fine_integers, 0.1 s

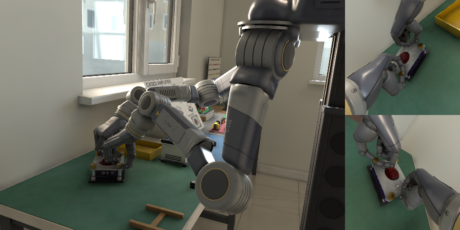R 553 128 37, 3 11 -99, 35 93 11, 0, tips 16 42 103, 20 51 105, 7 45 63, -10 43 56, -22 42 51. L 456 196 43, 0 0 -100, -100 -5 0, 0, tips 12 -35 106, 24 -56 108, 7 -44 71, -10 -41 63, -21 -40 57. Base. Camera 6 882 386, 38 -90 -21, -92 -40 5
55330,12826,3721,5592,30759,1736,0,1593,4169,10309,1969,5092,10531,665,4517,6296,-984,4322,5603,-2186,4178,5125,45641,19597,4275,22755,-21596,-15,0,1231,-3535,10620,2360,-5606,10771,660,-4429,7074,-1000,-4107,6276,-2115,-3972,5682,0,0,0

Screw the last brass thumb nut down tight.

55267,12383,2152,5586,30797,1356,0,1823,4562,10317,2023,4507,10401,652,4463,6325,-991,4334,5568,-2148,4163,5194,45810,19750,4188,22760,-21571,-31,0,1431,-4835,10119,2147,-4531,10277,656,-4433,7045,-1008,-4101,6203,-2073,-3978,5691,-8,9,2
